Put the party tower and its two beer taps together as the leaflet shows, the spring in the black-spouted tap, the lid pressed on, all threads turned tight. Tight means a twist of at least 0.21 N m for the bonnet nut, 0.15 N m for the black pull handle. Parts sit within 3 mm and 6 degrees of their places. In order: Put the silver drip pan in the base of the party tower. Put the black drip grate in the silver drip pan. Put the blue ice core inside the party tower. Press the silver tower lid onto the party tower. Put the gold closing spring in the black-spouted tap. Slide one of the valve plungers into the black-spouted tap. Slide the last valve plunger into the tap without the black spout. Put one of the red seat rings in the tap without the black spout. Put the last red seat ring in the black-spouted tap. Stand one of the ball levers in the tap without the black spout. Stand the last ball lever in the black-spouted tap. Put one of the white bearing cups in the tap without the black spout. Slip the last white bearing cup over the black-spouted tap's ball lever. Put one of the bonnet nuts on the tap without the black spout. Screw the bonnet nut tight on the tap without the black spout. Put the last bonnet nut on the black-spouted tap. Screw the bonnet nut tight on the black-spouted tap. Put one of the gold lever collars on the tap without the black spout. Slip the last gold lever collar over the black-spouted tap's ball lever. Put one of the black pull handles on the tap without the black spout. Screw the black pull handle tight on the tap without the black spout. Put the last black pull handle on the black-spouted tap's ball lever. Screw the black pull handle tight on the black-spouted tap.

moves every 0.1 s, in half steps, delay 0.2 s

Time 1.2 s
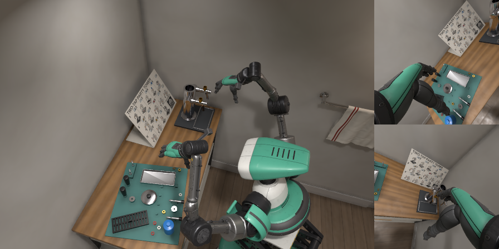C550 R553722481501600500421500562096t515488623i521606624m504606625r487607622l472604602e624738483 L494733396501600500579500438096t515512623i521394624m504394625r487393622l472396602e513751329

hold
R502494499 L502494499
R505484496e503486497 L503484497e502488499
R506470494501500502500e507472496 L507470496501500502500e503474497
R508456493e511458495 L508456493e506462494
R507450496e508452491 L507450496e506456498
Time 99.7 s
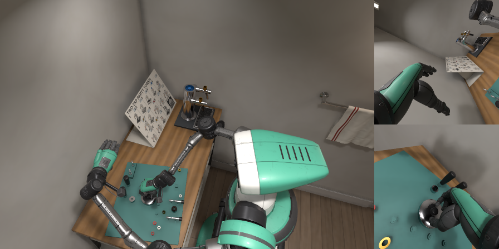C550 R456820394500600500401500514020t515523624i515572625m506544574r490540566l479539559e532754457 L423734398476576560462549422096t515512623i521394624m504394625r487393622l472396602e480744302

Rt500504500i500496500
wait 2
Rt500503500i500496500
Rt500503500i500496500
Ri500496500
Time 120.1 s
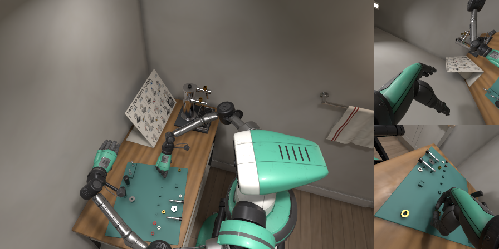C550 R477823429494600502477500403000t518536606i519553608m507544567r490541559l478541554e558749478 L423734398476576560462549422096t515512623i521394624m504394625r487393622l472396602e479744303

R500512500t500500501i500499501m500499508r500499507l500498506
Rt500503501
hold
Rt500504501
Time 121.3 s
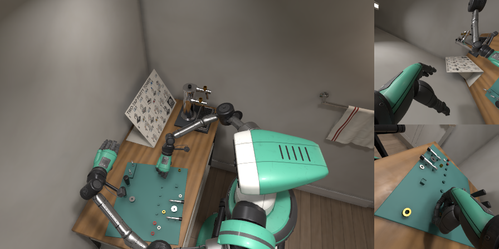C550 R477825429494600502477500403000t517540606i519551608m507543571r490540563l479540557e557750477 L423734398476576560462549422096t515512623i521394624m504394625r487393622l472396602e479744303

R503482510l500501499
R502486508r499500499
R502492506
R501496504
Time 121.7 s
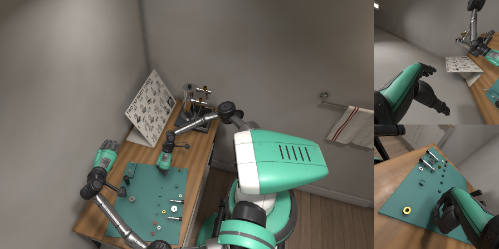C550 R477822431493600502476500403000t517540606i519551608m507543569r491541561l479540555e559749479 L423734398476576560462549422096t515512623i521394624m504394625r487393622l472396602e479744303

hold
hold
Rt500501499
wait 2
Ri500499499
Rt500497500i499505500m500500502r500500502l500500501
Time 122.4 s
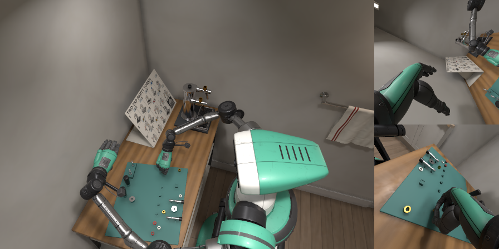C550 R478821432494600502477500403000t517539606i519551607m507543569r490541560l478541555e559748479 L423734398476576560462549422096t515512623i521394624m504394625r487393622l472396602e479744303

Rt500492502i499512501r500501503l501498503
Rt500489502i498514501r500500504l500499504
Ri499510500m499500502r500500502l501499503
Rt500496499m499500504r500500502
Rr500500502l501500501
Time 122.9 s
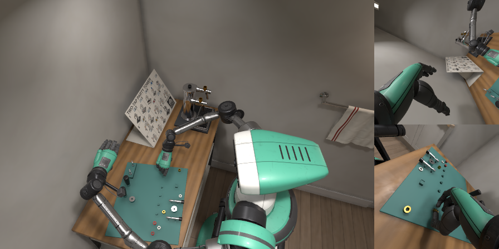C550 R478821432494600502477500403004t517533607i518561608m507543571r490541563l479539558e559748479 L423734398476576560462549422096t515512623i521394624m504394625r487393622l472396602e479744303

Rl500500501
R498500501500498500500r500499501
R497500503500494500500
R495500504500492500500
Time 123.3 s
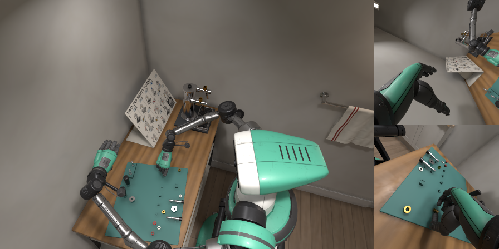C550 R478821432494600502477500403011t517529606i518566608m506543574r490541566l479539560e559748479 L423734398476576560462549422096t515512623i521394624m504394625r487393622l472396602e479744303

hold
hold
hold
hold
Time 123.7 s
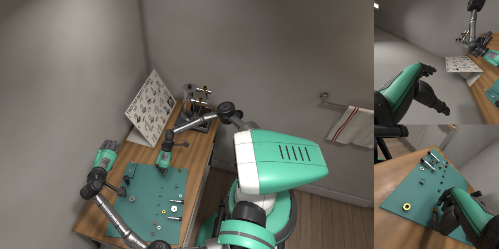C550 R477821432494600501480500402011t517529606i518566608m506543574r490540566l478539560e558749478 L423734398476576560462549422096t515512623i521394624m504394625r487393622l472396602e479744303

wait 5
R499500503
hold
hold
hold
R498512492500496500500
R495524485500492500500
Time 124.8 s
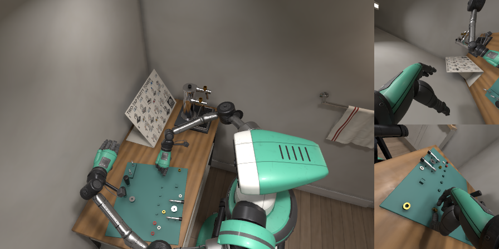C550 R476821433493600502480500402011t517529606i518566608m506543574r490540566l478539560e558749478 L423734398476576560462549422096t515512623i521394624m504394625r487393622l472396602e479744303

R495528485
R498524492
R499516498
hold
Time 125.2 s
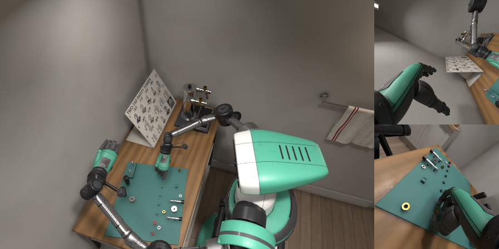C550 R476825430494600501484500401011t517529606i518566608m506543574r490540566l478539560e555751476 L423734398476576560462549422096t515512623i521394624m504394625r487393622l472396602e479744303

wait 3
R500500500
hold
R502502499
hold
hold
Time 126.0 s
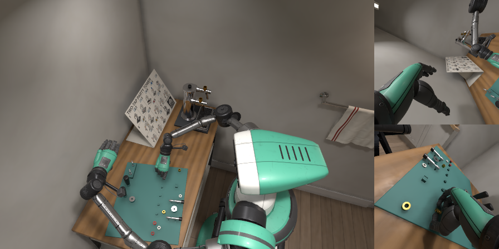C550 R475827430493600501484500401011t517529606i518566608m506543574r490540566l478539560e555752476 L423734398476576560462549422096t515512623i521394624m504394625r487393622l472396602e479744303

R500500500
R500502500
hold
hold
R500500500
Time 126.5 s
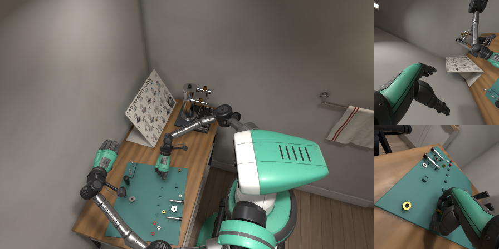C550 R476828430493600501484500401011t517529606i518566608m506543574r490540566l478539560e555752476 L423734398476576560462549422096t515512623i521394624m504394625r487393622l472396602e479744303

R500502500
hold
hold
R500500500
hold
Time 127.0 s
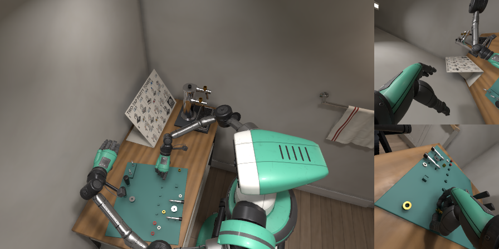C550 R476828430493600501484500401011t517529606i518566608m506543574r490540566l478539560e555752476 L423734398476576560462549422096t515512623i521394624m504394625r487393622l472396602e479744303

R502502499
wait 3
R500500500
Ri499499501
R499496498
R499494498
R499496498
Ri500500499
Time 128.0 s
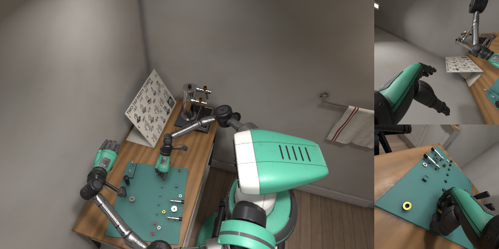C550 R476828430493600501484500401010t517529606i517565608m506543574r490540566l478539560e555752476 L423734398476576560462549422096t515512623i521394624m504394625r487393622l472396602e479744303

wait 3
Rt500503500i500497500
R499498498t500505500i500495500
hold
Ri500495500
Ri501495500
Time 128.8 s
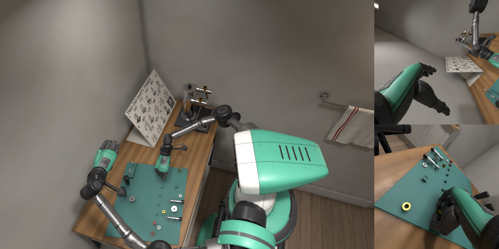C550 R475828430493600501484500401007t517531606i518563608m506543574r490540566l478539560e555752476 L423734398476576560462549422096t515512623i521394624m504394625r487393622l472396602e479744303

Rt500501500i501495500
Rt500502500i501495500
Rt500503500i500495500
Rt500499499i500499499
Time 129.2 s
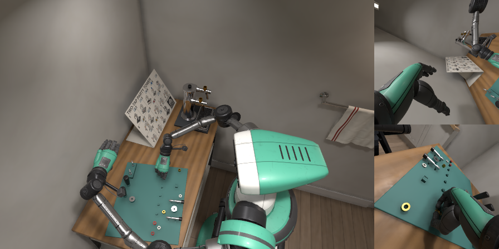C550 R475827430493600501484500401001t517534606i519558608m506543574r490540566l478539560e555752476 L423734398476576560462549422096t515512623i521394624m504394625r487393622l472396602e479744303

Rt500501498i500497497m500500498r500500498l501500499
R500498500t501502498m500500497r500500497l501500497
R500486500t501503499i501497499
R502472499i500498499m500500497r500500497l500500497
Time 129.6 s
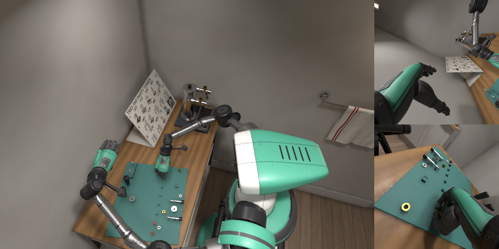C550 R475827430493600501484500401001t517534606i519556608m506543574r490540566l479539560e555752476 L423734398476576560462549422096t515512623i521394624m504394625r487393622l472396602e479744303

R502468499t500502499m500500497r500500497e502482508
R500474500i500498499r500501498l500501498
R500486500m500500498
R500494500r500501499
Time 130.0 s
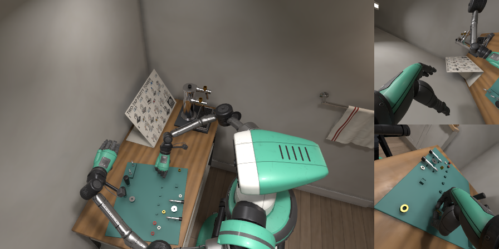C550 R476824430493600501484500401001t518534606i519556608m506543571r490540562l479539556e555750477 L423734398476576560462549422096t515512623i521394624m504394625r487393622l472396602e479744303

hold
hold
hold
hold
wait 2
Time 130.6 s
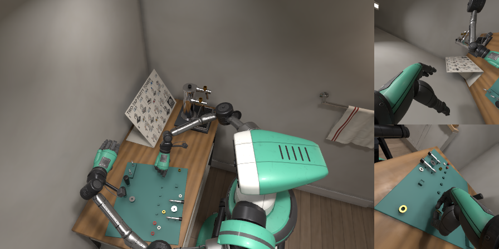C550 R475821430493600501484500401001t518534606i519556608m506543568r490541560l479540555e555749477 L423734398476576560462549422096t515512623i521394624m504394625r487393622l472396602e479744303

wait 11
R515490514
R529478533
R546466553
R555458564
R564454572500502500500
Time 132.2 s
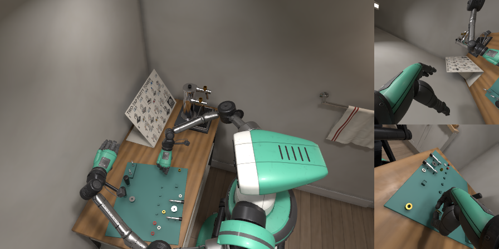C550 R479819434493600501484500401001t518534606i519556608m506543568r490541560l479540555e559748479 L423734398476576560462549422096t515512623i521394624m504394625r487393622l472396602e479744303

R565454574
R567452574
R567452574499502498500
R569452573t499503498i500497499
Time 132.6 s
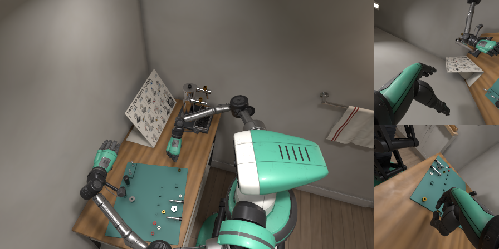C550 R492809449493600502483500401001t518534606i519556608m506543568r490541560l479540555e574743484 L423734398476576560462549422096t515512623i521394624m504394625r487393622l472396602e479744303

R567454574t499504498i501496499m500501499l500500499
R567454574r500501499
R565454576500502500500
R563454577m500500499
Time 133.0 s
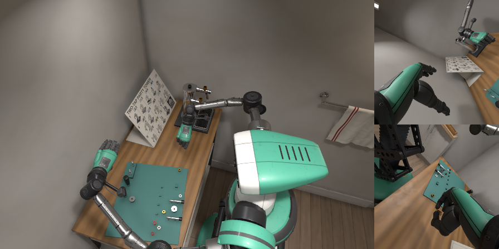C550 R504801462493600501482500402001t517534606i518556608m506544568r490541560l478540555e590737485 L423734398476576560462549422096t515512623i521394624m504394625r487393622l472396602e479744303

R562456579
R562458579499502498500
R561458582
R559458582
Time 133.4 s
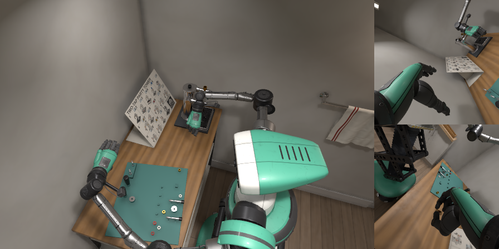C550 R518791478492600501481500402001t516534606i519556609m506544567r490542560l478540554e602732484 L423734398476576560462549422096t515512623i521394624m504394625r487393622l472396602e479744303

R557458583
R554460580501502497500
R550466573
R535474554
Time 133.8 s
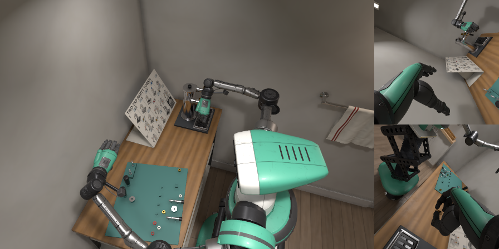C550 R530783494492600501480499402001t516534606i519556609m506544566r490542560l478540554e608729482 L423734398476576560462549422096t515512623i521394624m504394625r487393622l472396602e479744303

R523484535
R512492517
R505496509t501502499i500497498
Rm500500501
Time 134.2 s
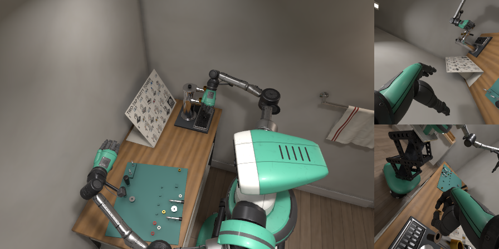C550 R538777506493600501479500402001t516534606i519556609m506544566r490542560l478540554e609728482 L423734398476576560462549422096t515512623i521394624m504394625r487393622l472396602e479744303

Rl501500501
Rr500500501
hold
hold
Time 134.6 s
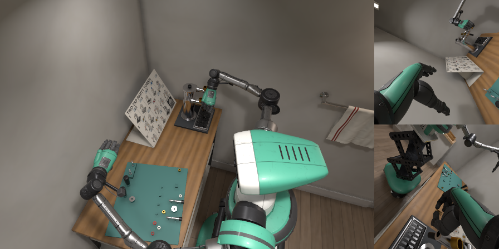C550 R539777507493600502479500402001t517534606i519556609m506544567r490542560l479540554e608728482 L423734398476576560462549422096t515512623i521394624m504394625r487393622l472396602e479744303

R504498513500506500500 L516508512502498499500
R507498529499510498500 L534518527504498501500
R510500541499512498500 L552530545504496501500
R510500541499512498500 L564536558506496500500
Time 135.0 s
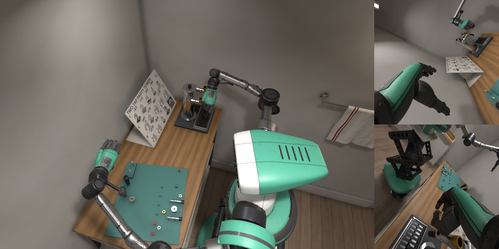C550 R539777509494600502477500403001t517534606i519556609m506544567r490542561l479540555e608728482 L425735399476576560462550422096t515512623i521394624m504394625r487393622l472396602e480745302

R506500534499510498500 L573540566506494500500
R501498525 L576542564507494502500
R498498515500504500500 L576542564509494501500e511532496
R499498509 L576542564509494501500
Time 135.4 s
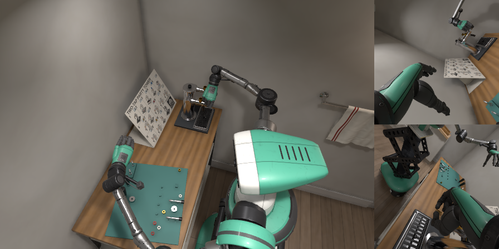C550 R540777517495600501470500405001t517534606i519556609m506544567r490542561l479540555e605729483 L438743411473573562465553423096t515512623i521394624m504394625r487393622l472396602e482753301

L576542564508494500500
R500500500502500499500 L577542566508496500500
L575542567509496501500
L575542567507494502500
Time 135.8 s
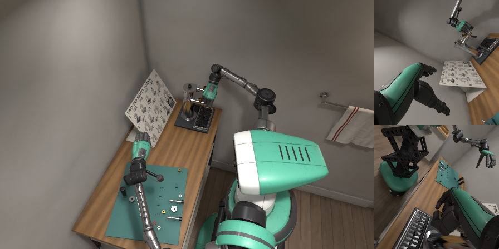C550 R540777518495600501468500405001t517534606i519556609m506544567r490542561l479540555e604730483 L454751425470570565468557424096t515512623i521394624m504394625r487393622l472396602e484759301

L577542566506494500500
L576542564508494500500
L574542565509494501500
L574542565509494501500
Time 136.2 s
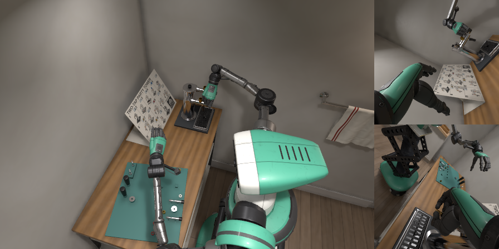C550 R540777518495600502468500405001t517534606i519556609m506544567r490542561l479540555e604730483 L470760438467566567470561426096t515512623i521394624m504394625r487393622l472396602e487766308

L574542565507494502500
L574544565507494502500
L569542562507494502500
L563536556507494502500e564538551
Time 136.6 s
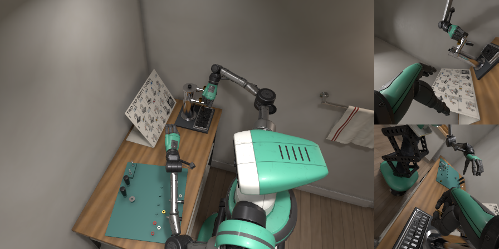C550 R540777518495600502468500405001t517534606i519556609m506544567r490542561l479540555e604730483 L485769452464562570473565429096t515512623i521394624m504394625r487393622l472396602e498779320

L548526542504494501500e538518534
L531516526504496501500e516504518
L514508512e502498508
L508506506e499498503
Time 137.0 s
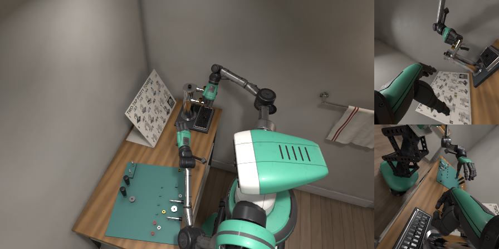C550 R540777518495600502468500405001t517534606i519556609m506544567r490542561l479540555e604730483 L497775462462559571475567430096t515512623i521394624m504394625r487393622l472396602e510787331

hold
hold
L500498500
hold
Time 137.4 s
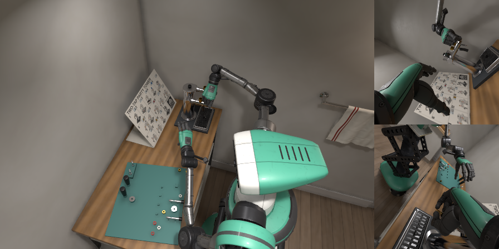C550 R540777518495600502468500405001t517534606i519556609m506544567r490542561l479540555e604730483 L499776464461558571475568431096t515512623i521394624m504394625r487393622l472396602e511787332

hold
R498500501
R496500501
hold
R497500499
hold
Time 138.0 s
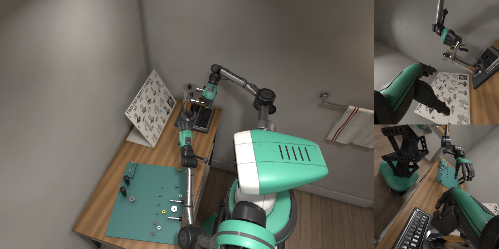C550 R540777518495600502468500405001t517534606i519556609m506544567r490542561l479540555e603730483 L499776464461558571475568431096t515512623i521394624m504394625r487393622l472396602e510787332

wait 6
R498498501
hold
R496498501
R496500501
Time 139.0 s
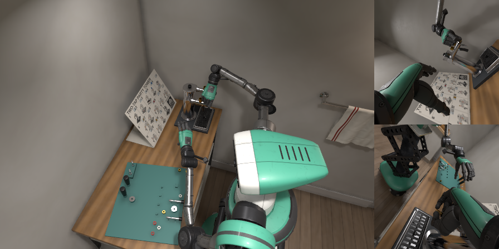C550 R540777518495600502468500405001t517534606i519556609m506544567r490542561l479540555e603730484 L499776464461558571475568431096t515512623i521394624m504394625r487393622l472396602e510787332

R496500501
hold
R497498499
R497498499
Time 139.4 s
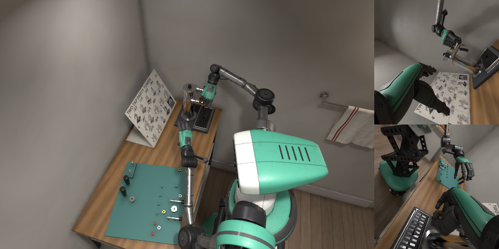C550 R539777519495600502468500405001t517534606i519556609m506544567r490542561l479540555e602730484 L499776464461558571475568431096t515512623i521394624m504394625r487393622l472396602e510787332

hold
R498500501
hold
hold
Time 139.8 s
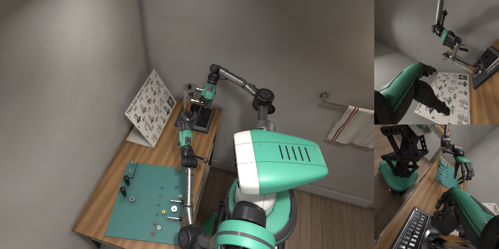C550 R538777519495600502468500405001t517534606i519556609m506544567r490542561l479540555e602730484 L499776464461558571475568431096t515512623i521394624m504394625r487393622l472396602e510787332

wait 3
R498500501
R496500501
R494498502
R492498502
